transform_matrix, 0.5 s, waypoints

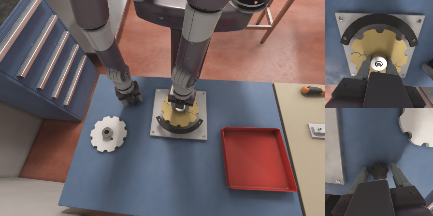R 387 -190 868, 0 0 -100, 52 -86 0, 68. L 389 39 920, 1 0 -100, 0 -100 0, 45. Base. Camera 649 60 1498, -37 -15 -92, -25 97 -6
right matrix: 0.856 0.517 0.002 0.387 0.517 -0.856 0.001 -0.190 0.002 0.000 -1.000 0.868; gripper: 0.068
left matrix: 1.000 0.003 0.009 0.389 0.003 -1.000 -0.001 0.039 0.009 0.001 -1.000 0.920; gripper: 0.045
base: 0.000 0.000 0.000

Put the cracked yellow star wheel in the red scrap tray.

right matrix: 0.861 0.509 0.001 0.389 0.509 -0.861 0.001 -0.191 0.002 0.000 -1.000 0.887; gripper: 0.076
left matrix: 1.000 0.003 0.007 0.391 0.003 -1.000 0.000 0.038 0.007 0.000 -1.000 0.937; gripper: 0.033
